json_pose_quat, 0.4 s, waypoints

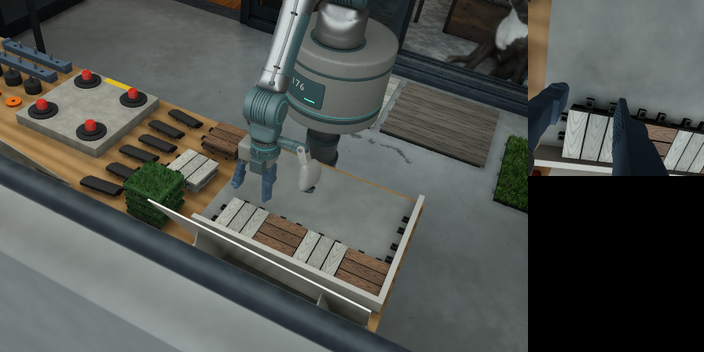R 586 251 58, -3 7 -100, -27 96 8, 66. Base. Camera 1240 804 919, -55 -48 -68, -71 70 8
{"arm": {"position": [0.586, 0.251, 0.058], "rotation": [0.010, 0.139, -0.989, -0.039], "gripper": 0.066}, "base": [0.000, 0.000, 0.000]}

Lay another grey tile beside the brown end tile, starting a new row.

{"arm": {"position": [0.575, 0.095, 0.087], "rotation": [0.011, 0.107, -0.992, -0.061]}}
